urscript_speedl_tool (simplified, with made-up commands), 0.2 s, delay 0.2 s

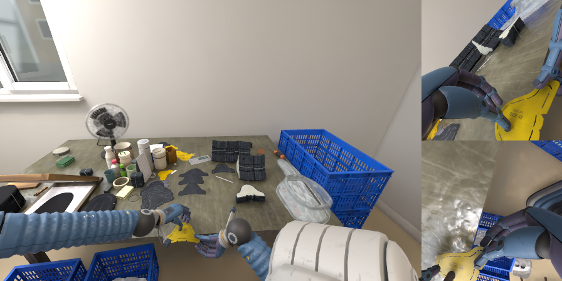R -47 702 480, -86 32 40, 29 95 -14, 15, tips 15 27 145, 23 58 142, 6 57 142, -10 57 137. L -122 685 536, 20 94 27, -56 34 -76, 24, tips 15 -22 144, 23 -61 142, 6 -61 142, -10 -62 138. Camera 708, 0 45 90, 100 -1 0

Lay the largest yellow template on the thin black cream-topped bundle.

right: speedl(in_tool([-0.003, -0.002, 0.003, 0.00, 0.00, 0.00]), a=5)
right: rq_move(230)
right: set_thumb([0.000, 0.006, -0.002])
right: set_index([0.000, -0.007, 0.003])
right: set_middle([0.000, -0.008, 0.001])
right: set_ring([0.000, -0.007, 0.000])
left: speedl(in_tool([0.000, 0.000, 0.000, 0.00, 0.00, 0.00]), a=5)
left: rq_move(199)
left: set_thumb([0.000, 0.000, 0.000])
left: set_index([0.000, 0.000, 0.000])
left: set_middle([0.000, 0.000, 0.000])
left: set_ring([0.000, 0.000, 0.000])
